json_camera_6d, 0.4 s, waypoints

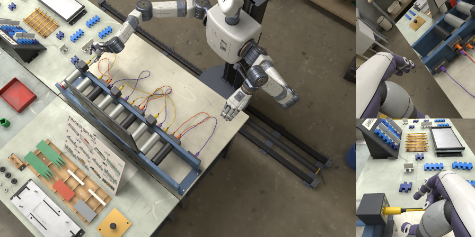R -496 -362 1985, -49 59 63, -52 -79 33, 29, tips 15 16 124, 15 77 126, 6 43 73, -10 40 65, -22 39 59. L 254 -52 1594, 3 38 93, 76 -62 22, 96, tips 15 12 123, 21 -106 124, 4 -106 125, -13 -107 122, -28 -104 102. Base. Camera 1880, -3 -38 -93
{"right": {"position": [-0.496, -0.362, 1.985], "rotation": [-0.697, 0.166, -0.698, -0.520, -0.787, 0.332], "gripper": 0.029, "thumb": [0.015, 0.016, 0.124], "index": [0.015, 0.077, 0.126], "middle": [0.006, 0.043, 0.073], "ring": [-0.010, 0.040, 0.065], "little": [-0.022, 0.039, 0.059]}, "left": {"position": [0.254, -0.052, 1.594], "rotation": [-0.654, -0.692, 0.306, 0.756, -0.616, 0.223], "gripper": 0.096, "thumb": [0.015, 0.012, 0.123], "index": [0.021, -0.106, 0.124], "middle": [0.004, -0.106, 0.125], "ring": [-0.013, -0.107, 0.122], "little": [-0.028, -0.104, 0.102]}, "base": [0.000, 0.000, 0.000]}

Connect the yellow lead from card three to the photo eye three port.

{"right": {"position": [-0.404, -0.358, 1.963], "rotation": [-0.619, 0.267, -0.739, -0.658, -0.689, 0.302], "gripper": 0.029, "thumb": [0.015, 0.017, 0.124], "index": [0.015, 0.077, 0.126], "middle": [0.006, 0.043, 0.074], "ring": [-0.010, 0.040, 0.065], "little": [-0.021, 0.039, 0.059]}, "left": {"position": [0.255, -0.053, 1.594], "rotation": [-0.654, -0.692, 0.306, 0.755, -0.616, 0.224], "gripper": 0.096, "thumb": [0.015, 0.012, 0.123], "index": [0.021, -0.106, 0.124], "middle": [0.004, -0.106, 0.125], "ring": [-0.013, -0.107, 0.122], "little": [-0.028, -0.104, 0.102]}, "base": [0.000, 0.000, 0.000]}
